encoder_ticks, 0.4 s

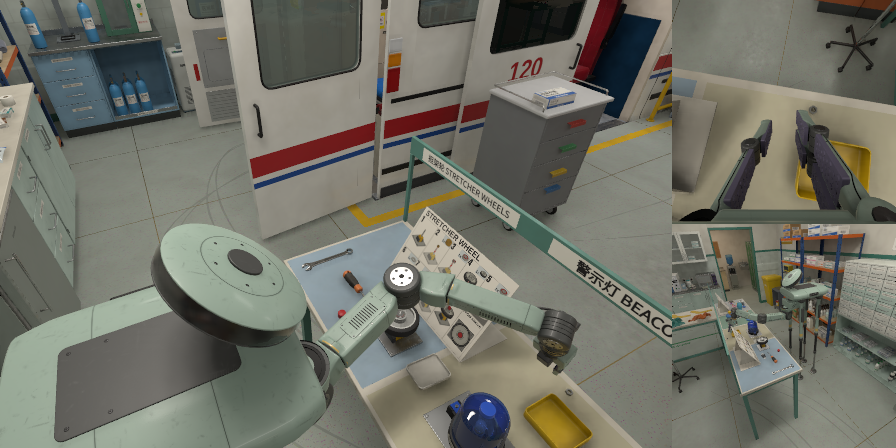R joints -24 103 89 82 102 84 -69, 883 -159 121, 43 8 -90, 18 -98 -1, 30. Torso joints 593. Base. Camera 90 -476 1102, 34 71 -62, 90 -44 -1
1777,3221,3055,2980,3203,3006,1260,30,593,0,0,2048

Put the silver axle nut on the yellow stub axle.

1946,3152,3084,2685,3168,2986,1431,30,593,0,0,2048
